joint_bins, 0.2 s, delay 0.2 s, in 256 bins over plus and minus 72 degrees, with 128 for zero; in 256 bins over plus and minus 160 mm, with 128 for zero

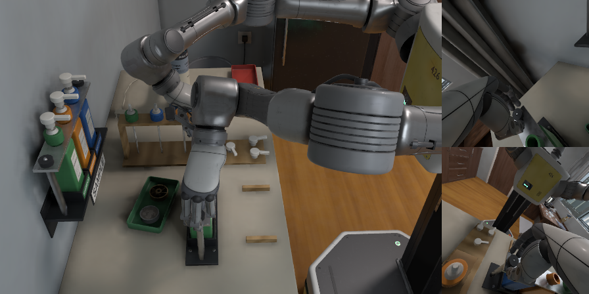R joints 92 27 -72 66 129 -106 -107, 621 -24 958, 0 0 -100, -98 17 0, 29, tips 15 28 134, 26 74 136, 7 73 135, -11 44 71. L joints 108 53 -108 115 90 -95 156, 621 229 959, 0 0 -100, -20 -98 0, 29, tips 15 -28 134, 26 -73 135, 7 -73 135, -11 -43 71. Torso joints 639. Base. Camera 575 807 1638, 0 -75 -66, -100 2 -2

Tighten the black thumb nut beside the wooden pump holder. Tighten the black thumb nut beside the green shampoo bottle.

128 129 128 129 129 130 132 42 128 129 128 128 126 128 128 126 128 128 128 128 128 129 128 130 125 129 125 53 128 127 128 128 129 128 128 129 128 128 128 128 128 128 128 128
